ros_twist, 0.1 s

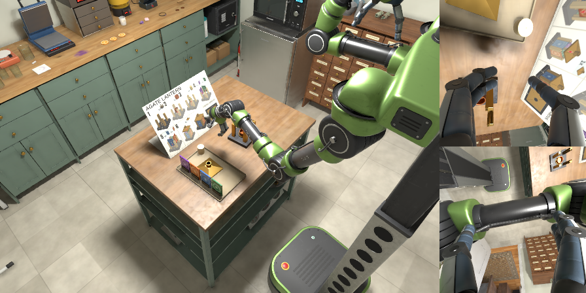R 274 -202 1552, 0 0 -100, 100 0 0, 126, tips 0 -75 146, 12 74 147, -12 74 147. L 719 158 1001, 24 -3 -97, 94 24 23, 52, tips 0 35 146, 12 -34 147, -12 -34 147. Base. Camera -106 806 2025, 52 -42 -74, -66 -75 -3

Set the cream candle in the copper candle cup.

right_twist: {linear: {x: 0.000, y: 0.000, z: 0.000}, angular: {x: 0.00, y: 0.00, z: 0.00}}
right_gripper: {position: 0.126}
right_thumb: {thumb_x: 0.000, thumb_y: 0.000, thumb_z: 0.000}
right_index: {index_x: 0.000, index_y: 0.000, index_z: 0.000}
right_middle: {middle_x: 0.000, middle_y: 0.000, middle_z: 0.000}
left_twist: {linear: {x: 0.053, y: 0.170, z: -0.087}, angular: {x: 0.02, y: 0.63, z: 0.02}}
left_gripper: {position: 0.052}
left_thumb: {thumb_x: 0.000, thumb_y: 0.000, thumb_z: 0.000}
left_index: {index_x: 0.000, index_y: 0.000, index_z: 0.000}
left_middle: {middle_x: 0.000, middle_y: 0.000, middle_z: 0.000}
cmd_vel: {linear: {x: 0.000, y: 0.000}, angular: {z: 0.00}}
